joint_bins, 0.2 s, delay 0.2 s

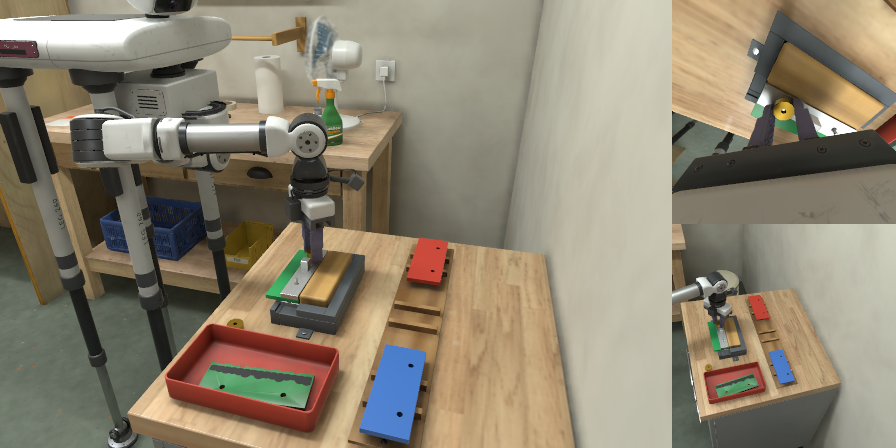R joints 90 110 -83 110 -69 90 -23, 619 -240 68, 0 0 -100, 69 -72 0, 27. Torso joints 547. Base. Camera 923 -956 522, -30 84 -46, 94 33 -2

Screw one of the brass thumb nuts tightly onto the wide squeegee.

128 127 129 128 128 130 216 49 127 128 128 128
